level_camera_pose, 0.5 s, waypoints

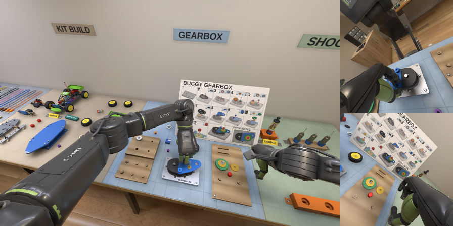R 316 515 293, 0 100 -1, 21 1 98, 28, tips 16 17 107, 16 77 107, 6 43 74, -10 40 66, -21 39 59. L 53 563 358, 1 100 1, -10 -1 100, 10, tips 16 -33 124, 24 -59 125, 6 -58 125, -10 -43 56, -22 -42 51. Base. Camera 627, 0 65 76, 100 0 0
R579629323500600499521501598028t500500500i500500500m500500500r500500500l500500500 L513641340501600501490499600010t500500500i500500500m500500500r500500500l500500500 B500500500

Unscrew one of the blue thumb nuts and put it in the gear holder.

L514641340501600501566498575024t499506500i500492500m500493501r500503508l501502505
